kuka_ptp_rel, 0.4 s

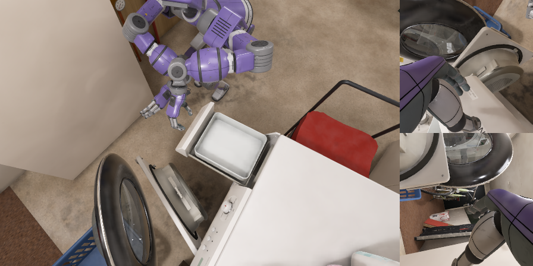R joints 152 -14 -118 97 -146 100 -101, 613 116 700, 66 -52 -55, 75 50 43, 96, tips 15 -12 123, 21 106 124, 4 106 125, -13 107 122. L joints 14 129 46 110 84 -83 38, 572 326 825, -14 47 -87, -99 -4 13, 50, tips 15 -14 125, 21 -79 126, 4 -79 126, -12 -80 122. Torso joints 95. Camera 780 628 1691, -22 -23 -95, -67 74 -2

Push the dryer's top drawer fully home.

L: PTP_REL {A1 -2.52, A2 2.17, A3 -0.89, A4 0.11, A5 -1.45, A6 1.06, A7 1.59}
